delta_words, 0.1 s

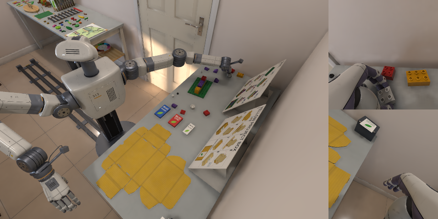R -420 800 190, 0 100 0, 66 0 -75, 96, tips 15 -12 123, 21 106 124, 4 106 125, -13 107 122, -28 104 102. L 501 912 1086, 35 93 -5, -15 0 -99, 31, tips 15 -23 124, 24 -68 126, 6 -68 125, -10 -40 66, -21 -39 60. Base. Camera 930, -2 78 63, 100 2 0

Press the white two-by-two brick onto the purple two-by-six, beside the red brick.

R right 0 L right 0 close 17t500498500i500504500m500504500r500500500l500500500 B500500500
